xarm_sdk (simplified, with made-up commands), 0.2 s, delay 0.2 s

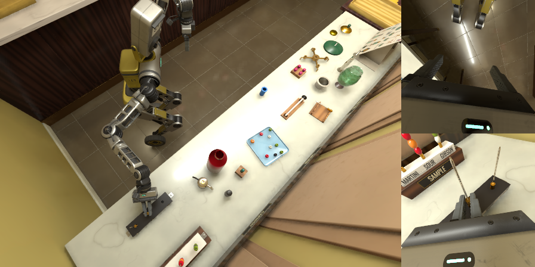R 44 -855 894, 6 -86 -51, -100 -6 0, 11. L 278 27 1124, 0 0 -100, 0 100 0, 110. Base. Camera 268 -857 1905, 6 38 -92, 100 -7 4
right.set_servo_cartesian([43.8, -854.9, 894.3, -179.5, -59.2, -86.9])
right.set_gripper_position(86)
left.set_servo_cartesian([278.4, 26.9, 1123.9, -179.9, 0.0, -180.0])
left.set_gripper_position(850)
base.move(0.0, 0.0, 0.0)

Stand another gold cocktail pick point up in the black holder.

right.set_servo_cartesian([42.7, -857.4, 881.3, -179.5, -59.2, -86.9])
right.set_gripper_position(1)
base.move(0.1, 0.0, 0.0)
